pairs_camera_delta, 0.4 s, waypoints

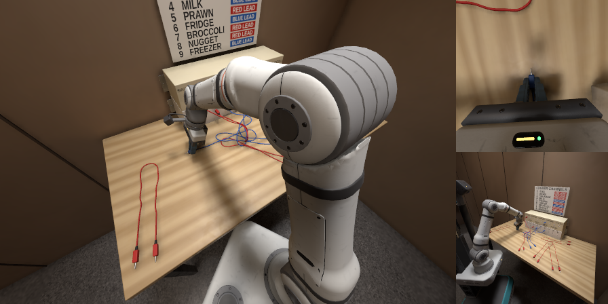R -145 -10 614, -24 69 68, -44 -70 56, 11. Base. Head 26 52. Camera 491, 0 -62 -78

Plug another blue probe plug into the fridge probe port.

position x=+14 y=-96 z=-107 rotation rx=+0.2 ry=+7.3 rz=+9.1 grip=-11 | base forward=+0 left=+0 turn_left=+0.0 | head pan=-0.1 tilt=+0.0
